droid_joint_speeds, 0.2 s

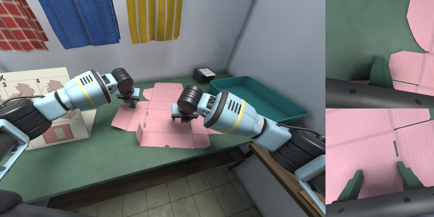R joints 104 17 -75 91 51 -90 65, 597 -38 798, 39 3 -92, 7 -100 0, 69. L joints 110 35 -79 80 59 -80 48, 682 247 802, 38 10 -92, 7 -99 -7, 0. Torso joints 316. Base. Head 7 44. Camera 222 10 1221, 71 9 -69, 13 -99 0

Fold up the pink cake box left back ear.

[0.00, 0.00, 0.00, -0.01, 0.00, 0.00, 0.00, 0.36, -0.05, -0.11, -0.02, -0.06, -0.06, 0.02, 0.06, 1.00, 0.000, 0.000, 0.000, 0.00, 0.00, 0.00]
